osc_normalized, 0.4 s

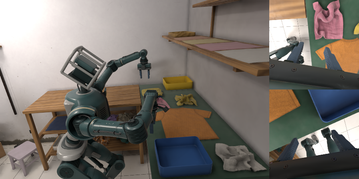R 421 -129 134, 0 0 -100, -30 -95 0, 90. L 466 408 285, 1 1 -100, 93 -36 0, 56. Base. Camera 266 -994 723, 7 93 -36, 99 -10 -7

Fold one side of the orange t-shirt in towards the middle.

[0.131, 0.017, -0.043, 0.000, 0.004, -0.399, -0.42, 0.028, -0.254, -0.246, 0.001, 0.002, 0.090, 0.04, 0.000, 0.000, 0.000]
